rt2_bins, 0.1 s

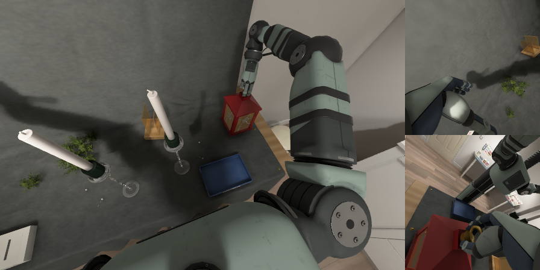R 510 -361 236, 0 0 -100, -80 59 0, 20, tips 13 25 104, 20 56 105, 5 58 105, -8 36 47. L 419 551 520, 0 0 -100, -98 19 0, 81, tips 13 10 103, 18 -89 104, 3 -90 105, -11 -90 102. Base. Head -20 59. Camera 119 -24 686, 48 -18 -86, -34 -94 0

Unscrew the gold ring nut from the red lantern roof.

0 128 128 128 128 128 128 240 129 124 130 129 130 129 128 130 129 128 128 128 128 128 128 128 128 128 0 128 128 128 128 128 128 128 128 128 128 128 128 128 128 128 128 128
